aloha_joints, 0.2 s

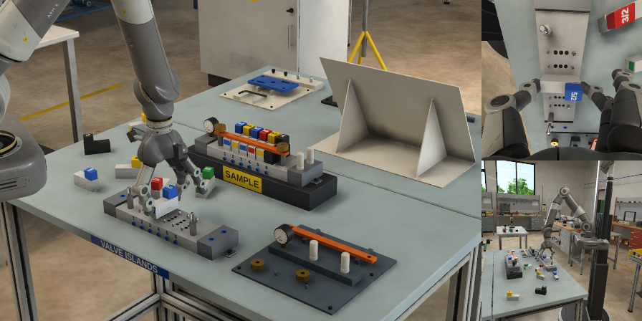R joints 19 34 25 132 -46 25 12, 445 30 74, -1 0 -100, 93 37 0, 68, tips 0 -49 176, 30 99 175, 0 42 178, -30 99 175. Torso joints 880. Base. Camera -142 -1549 938, 41 81 -42, 89 -46 -2
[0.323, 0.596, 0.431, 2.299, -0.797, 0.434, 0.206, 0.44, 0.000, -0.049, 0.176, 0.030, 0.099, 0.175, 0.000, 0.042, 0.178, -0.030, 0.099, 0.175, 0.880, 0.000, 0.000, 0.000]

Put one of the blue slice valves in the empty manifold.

[0.308, 0.606, 0.414, 2.300, -0.806, 0.417, 0.225, 0.35, 0.000, -0.030, 0.173, 0.030, 0.099, 0.175, 0.000, 0.014, 0.171, -0.030, 0.099, 0.175, 0.880, 0.000, 0.000, 0.000]
